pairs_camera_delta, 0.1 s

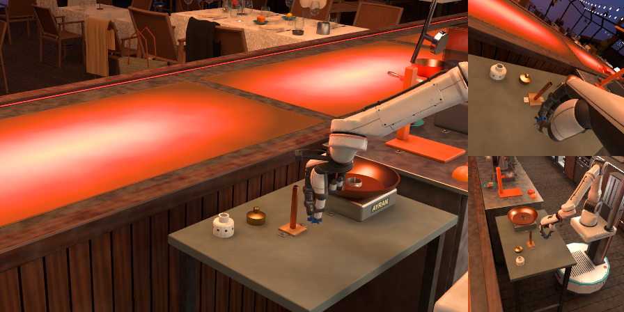R 216 145 1708, -4 93 35, -13 -36 93, 6, tips 22 53 177, 34 80 178, 9 79 178, -14 58 84, -30 58 76. Base. Camera 1673, 3 -93 -36

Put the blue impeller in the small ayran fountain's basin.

position x=+23 y=-38 z=+31 rotation rx=+0.1 ry=-0.3 rz=-0.1 grip=-6 thumb thumb_x=-1 thumb_y=+6 thumb_z=-2 index index_x=-1 index_y=-2 index_z=-1 middle middle_x=+0 middle_y=-4 middle_z=-2 ring ring_x=+0 ring_y=+2 ring_z=-2 little little_x=+0 little_y=+1 little_z=-1 | base forward=+0 left=+0 turn_left=+0.0
